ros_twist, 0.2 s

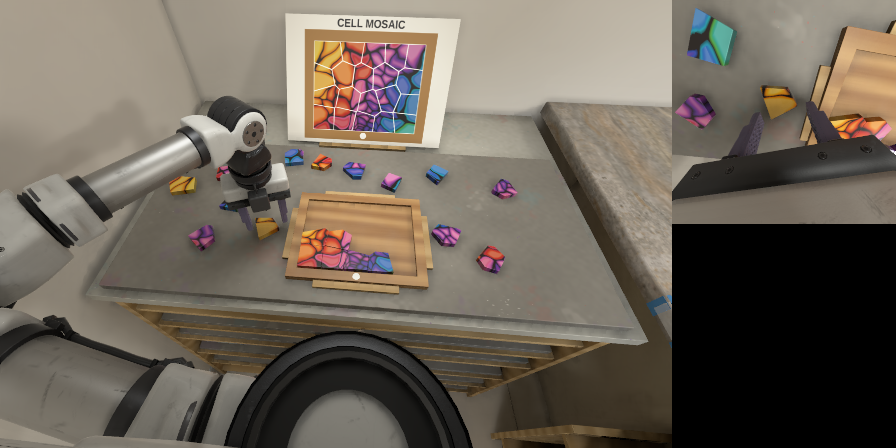R 606 182 61, 0 0 -100, 37 -93 0, 60. Base. Head 5 53. Camera 244 7 547, 60 5 -80, 9 -100 0

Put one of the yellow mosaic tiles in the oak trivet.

twist: {linear: {x: 0.001, y: 0.009, z: -0.007}, angular: {x: -0.01, y: 0.00, z: 0.03}}
gripper: {position: 0.060}
cmd_vel: {linear: {x: 0.000, y: 0.000}, angular: {z: 0.00}}
head: {pan: 0.00, tilt: 0.00}
